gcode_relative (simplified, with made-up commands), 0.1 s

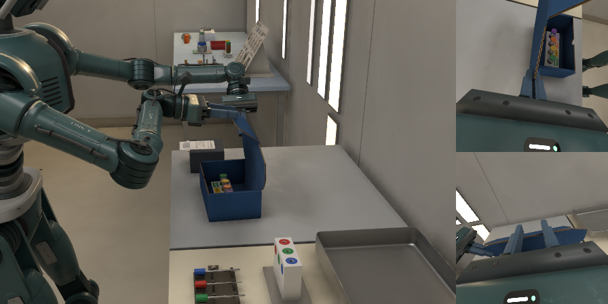R 565 25 1122, 99 2 -15, 3 -100 1, 37. L 619 209 1001, 2 -70 -71, -100 2 -5, 3. Base. Camera 411 -1268 1521, 10 92 -37, 99 -11 0

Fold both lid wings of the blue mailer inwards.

T1 G91 G1 X3.4 Y-7.9 Z4.5 A-1.2 B1.1 C3.2 S33.8
T2 G91 G1 X0.0 Y0.0 Z0.0 A0.0 B0.0 C0.0 S4.6
